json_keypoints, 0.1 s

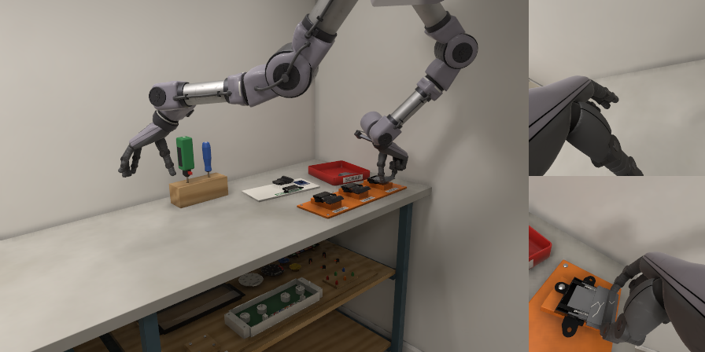R -29 -467 854, 3 -2 -100, -75 -66 0, 30, tips 14 14 124, 23 74 125, 5 44 68, -11 40 60, -27 38 55. L 623 5 996, 0 0 -100, -100 0 0, 96, tips 15 12 123, 26 -105 124, 5 -106 125, -16 -106 122, -40 -102 103. Base. Camera 114 1005 1298, 19 -94 -29, -98 -19 -3
{"right": {"points": [-32.4, -464.1, 974.0, -10.7, -450.4, 854.2, -47.9, -483.1, 854.0], "thumb": [13.9, 14.0, 124.1], "index": [22.9, 73.6, 125.4], "middle": [5.0, 43.6, 68.0], "ring": [-11.4, 40.2, 60.1], "little": [-27.2, 37.8, 54.9]}, "left": {"points": [623.0, 5.1, 1115.9, 565.0, 5.1, 995.9, 681.0, 5.1, 995.9], "thumb": [15.0, 12.0, 123.1], "index": [25.9, -105.4, 124.4], "middle": [5.0, -106.2, 125.3], "ring": [-16.1, -106.3, 121.7], "little": [-39.7, -102.0, 103.2]}, "base": [0.0, 0.0, 0.000]}

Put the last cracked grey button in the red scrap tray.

{"right": {"points": [-40.0, -457.5, 984.4, -16.6, -454.6, 865.5, -42.8, -477.7, 864.9], "thumb": [15.8, 28.9, 122.2], "index": [21.9, 58.6, 122.3], "middle": [5.0, 43.6, 65.0], "ring": [-11.4, 41.2, 57.1], "little": [-27.2, 38.8, 52.9]}, "left": {"points": [622.8, 5.2, 1115.8, 564.9, 5.2, 995.8, 680.9, 5.2, 995.8]}, "base": [0.1, 0.1, 0.000]}
